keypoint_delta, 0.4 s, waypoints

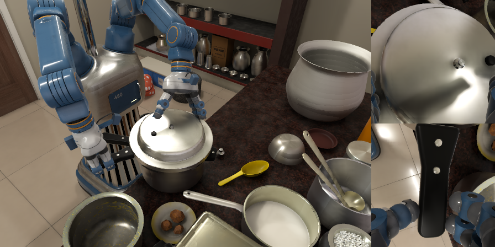R -222 504 460, 16 99 -1, 51 -10 -86, 28, tips 0 -26 114, 12 26 117, -18 24 117. L -17 465 608, -3 81 -59, -85 -33 -41, 115, tips 0 72 116, 15 -70 118, -15 -74 116. Camera 675, 0 64 77, 100 0 0

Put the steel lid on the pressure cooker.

R504521518520498478504497503t500517490i503483492m503483491 L488521507506491495493490480t500500500i500500500m502548505
